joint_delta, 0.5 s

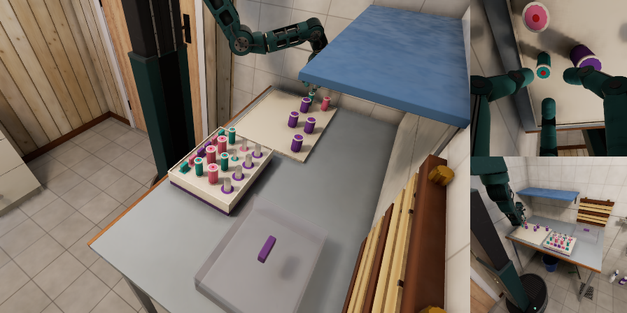R joints -37 26 81 14 -70 159, 468 326 948, 0 -1 -100, -53 -85 1, 39, tips 0 -28 152, 24 14 152, -24 14 152. Torso joints 794. Base. Camera 776 -705 1468, -41 60 -68, 81 59 4

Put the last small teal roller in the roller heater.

R497504445512551485501t500500501i501500500m500500500
